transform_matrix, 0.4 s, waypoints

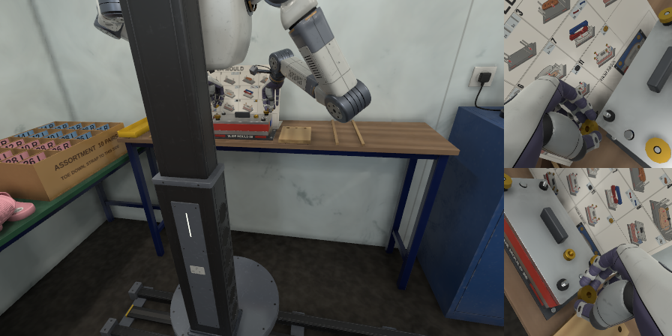R 406 -136 957, 0 -1 -100, 88 48 0, 19, tips 15 30 124, 21 63 125, 4 66 125, -13 60 122, -28 62 110. L 485 125 957, 0 -1 -100, -88 48 0, 17, tips 15 -31 124, 21 -61 124, 4 -66 126, -12 -59 122, -27 -62 109. Base. Camera -680 -310 1234, 87 21 -45, 21 -98 -5
right matrix: -0.480 0.877 0.004 0.406 0.877 0.480 -0.006 -0.136 -0.007 0.000 -1.000 0.957; gripper: 0.019; thumb: 0.015 0.030 0.124; index: 0.021 0.063 0.125; middle: 0.004 0.066 0.125; ring: -0.013 0.060 0.122; little: -0.028 0.062 0.110
left matrix: -0.476 -0.880 0.000 0.485 -0.880 0.476 -0.007 0.125 0.006 -0.003 -1.000 0.957; gripper: 0.017; thumb: 0.015 -0.031 0.124; index: 0.021 -0.061 0.124; middle: 0.004 -0.066 0.126; ring: -0.012 -0.059 0.122; little: -0.027 -0.062 0.109
base: 0.000 0.000 0.000

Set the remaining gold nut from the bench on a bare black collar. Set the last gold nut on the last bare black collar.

right matrix: -0.574 0.819 -0.001 0.407 0.819 0.574 -0.001 -0.105 -0.001 -0.001 -1.000 0.945; gripper: 0.004; thumb: 0.015 0.039 0.121; index: 0.021 0.060 0.124; middle: 0.004 0.061 0.123
left matrix: -0.569 -0.822 -0.001 0.494 -0.822 0.569 -0.005 0.096 0.005 -0.002 -1.000 0.946; gripper: 0.002; thumb: 0.014 -0.041 0.121; index: 0.021 -0.060 0.124; middle: 0.004 -0.059 0.123
